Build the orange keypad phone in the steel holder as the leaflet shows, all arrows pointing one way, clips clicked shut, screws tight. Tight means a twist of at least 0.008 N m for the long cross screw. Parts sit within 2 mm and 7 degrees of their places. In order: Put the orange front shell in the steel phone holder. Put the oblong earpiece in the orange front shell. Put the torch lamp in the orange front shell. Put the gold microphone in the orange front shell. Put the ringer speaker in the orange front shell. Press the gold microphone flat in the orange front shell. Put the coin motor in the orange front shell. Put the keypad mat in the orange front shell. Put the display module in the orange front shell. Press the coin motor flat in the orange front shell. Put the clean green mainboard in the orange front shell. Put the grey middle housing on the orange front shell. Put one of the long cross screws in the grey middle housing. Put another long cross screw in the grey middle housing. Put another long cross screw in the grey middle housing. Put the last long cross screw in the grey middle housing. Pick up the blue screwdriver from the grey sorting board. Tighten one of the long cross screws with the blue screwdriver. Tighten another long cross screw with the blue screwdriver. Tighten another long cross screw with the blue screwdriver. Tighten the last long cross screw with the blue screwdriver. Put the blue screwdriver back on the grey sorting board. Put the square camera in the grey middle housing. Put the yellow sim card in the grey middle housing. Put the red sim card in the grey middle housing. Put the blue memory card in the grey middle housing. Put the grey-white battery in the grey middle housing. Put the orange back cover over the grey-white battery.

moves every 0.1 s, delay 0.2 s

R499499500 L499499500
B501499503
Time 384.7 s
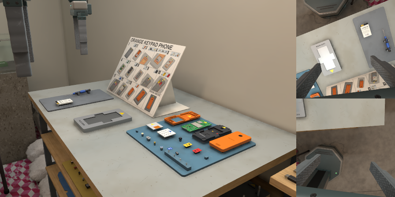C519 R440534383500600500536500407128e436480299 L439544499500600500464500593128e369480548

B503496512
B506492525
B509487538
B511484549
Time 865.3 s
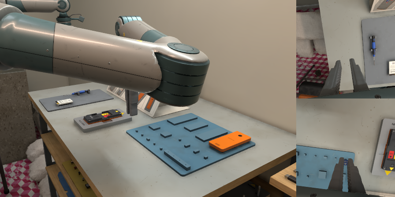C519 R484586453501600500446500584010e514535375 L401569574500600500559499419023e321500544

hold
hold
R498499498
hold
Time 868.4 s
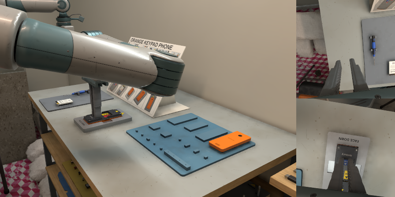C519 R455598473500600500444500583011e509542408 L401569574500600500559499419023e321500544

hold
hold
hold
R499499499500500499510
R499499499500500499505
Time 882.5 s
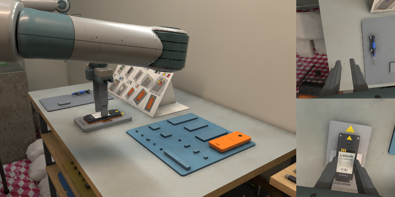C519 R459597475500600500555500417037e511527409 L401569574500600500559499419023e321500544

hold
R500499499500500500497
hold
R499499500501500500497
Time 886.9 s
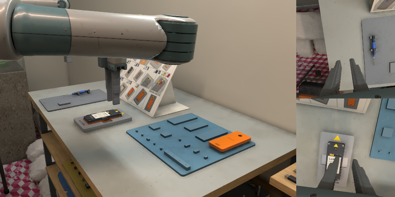C519 R475584470499600500555501417038e516519393 L401569574501600500559499419023e321500544

R560498473
R560499472500500500506
R560499472
R560499472500500499505
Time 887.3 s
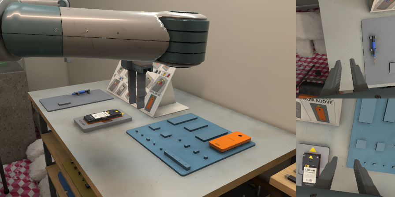C519 R494584462500600500555501416043e517518380 L401569574501600500559499419023e321500544

R560499473
R560498473500500499505
R560498473e498495484
R559498473499500499505
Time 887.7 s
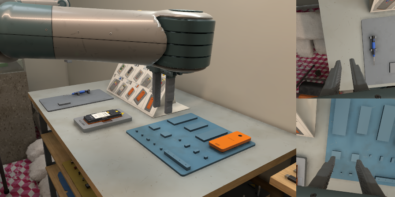C519 R519584452499600500555501417059e516517365 L401569574500600500559499419023e321500544

R559499473
R559499473500500499503
R560501473
R559504474
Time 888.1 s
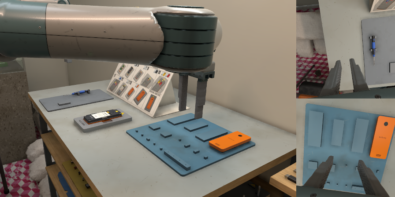C519 R540584442499600500555500417067e515516361 L401569574500600500559499419023e321500544

R551513477
R540521482
R525526488
R512526495
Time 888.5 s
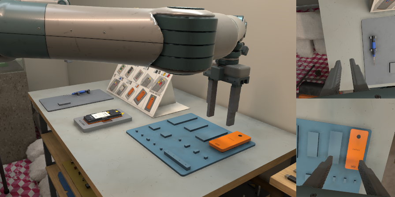C519 R560587434498600500555501417067e515517362 L401569574500600500559499419023e321500544

R502518498
R499508500
hold
hold
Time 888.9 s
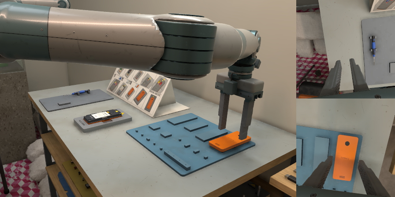C519 R565595432499600500555501417067e515519363 L401569574500600500559499419023e321500544

hold
hold
hold
R498498500
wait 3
R498505500
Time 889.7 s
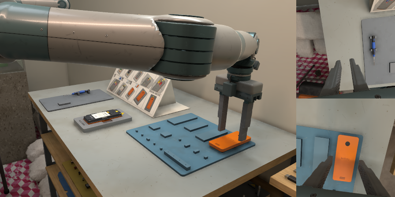C519 R565595432500600500555500417067e515519363 L401569574500600500559499419023e321500544

R498512501
R498516501
R498514501
R498509500
hold
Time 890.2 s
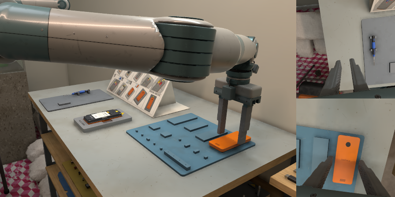C519 R565600432499600500555500417067e515521363 L401569574500600500559499419023e321500544

R499499499
hold
R499498499500500499460
R499498500500500499460
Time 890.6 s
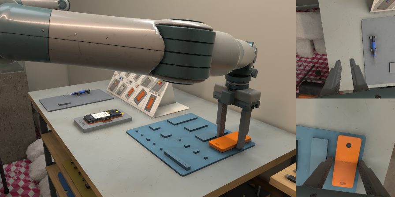C519 R565602432500600500555500417067e515521363 L401569574500600500559499419023e321500544

R498498500500500500460
R499499500500500500490
R499499500500500500490
R499498499500500500490
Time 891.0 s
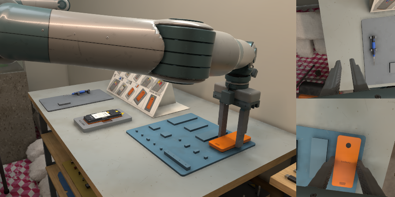C519 R565602432500600500555500417055e515521363 L401569574500600500559499419023e321500544

hold
hold
hold
R498499500
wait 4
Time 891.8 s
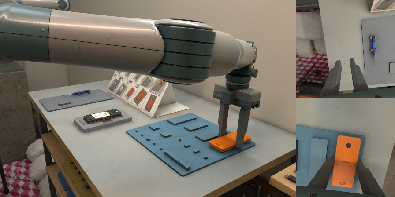C519 R565602432500600500555500417055e515521363 L401569574500600500559499419023e321500544

R498487500
R496476501
R488464504
R477461508e500488496
R462466515e500487496
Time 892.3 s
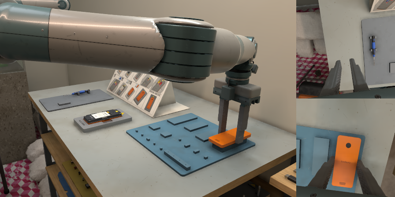C519 R564597432500600500555500417055e515520363 L402569574500600500559499419023e321500544

R451475520e500492499
R443486523
R440494525
R439498525
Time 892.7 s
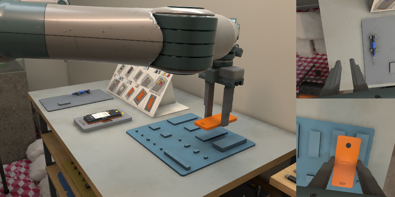C519 R549586439501600500555500417055e515516360 L401569574500600500559499419023e321500544

R438499525
R438499525
R438499525
R438499525e503503526
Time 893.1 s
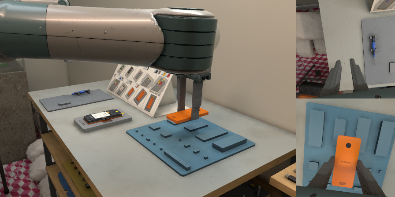C519 R528586447501600500555500417055e515517363 L401569574500600500559499419023e321500544

R438500525e503503530
R438500526e503502532
R438499525e502503537
R439498525
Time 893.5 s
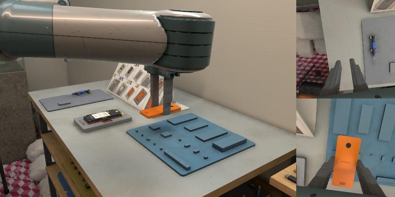C519 R509586455500600500555500417055e516518369 L401569574500600500559499419023e321500544

R439499525
R439499525
R439499525
R440501524
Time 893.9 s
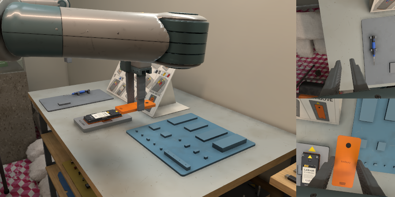C519 R486586465500600500555500417055e516519386 L401569574500600500559499419023e321500544

R441505523e491505553
R449513520e489509548
R460520516
R476524509
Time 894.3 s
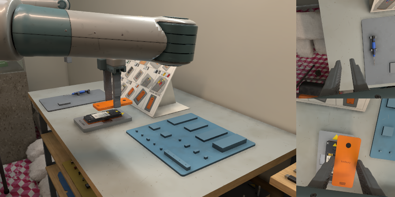C519 R466588474500600500555499417055e513522404 L401569574500600500559499419023e321500544

R488523503
R496515500
R499507500
hold
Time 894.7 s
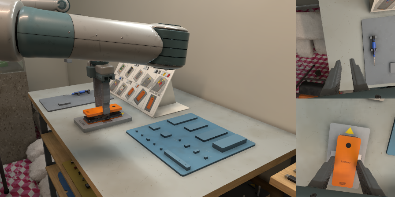C519 R460596476500600500555500417055e512526409 L401569574500600500559499419023e321500544

hold
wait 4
R500499498
hold
hold
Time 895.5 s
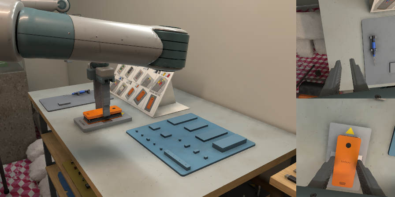C519 R460596476500600500555500417055e512527409 L401569574500600500559499419023e321500544

hold
hold
R498501500
R498502500
R498503500
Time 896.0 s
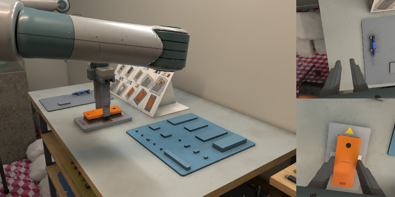C519 R460596476500600500555500417055e512527408 L401569574500600500559499419023e321500544

R499503499
R499503499
hold
R499501499
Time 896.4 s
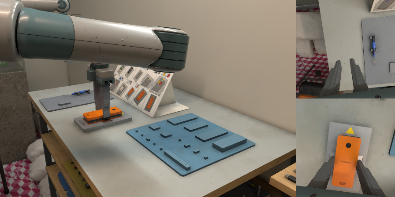C519 R460598476500600500555500417055e511528409 L401569574500600500559499419023e321500544

hold
hold
hold
R499501500
R499503500
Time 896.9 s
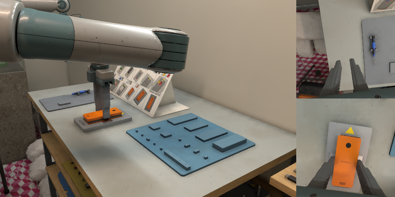C519 R460598476500600500555500417055e511528409 L401569574500600500559499419023e321500544

R499505499
R499505499
R499506499
R499508499
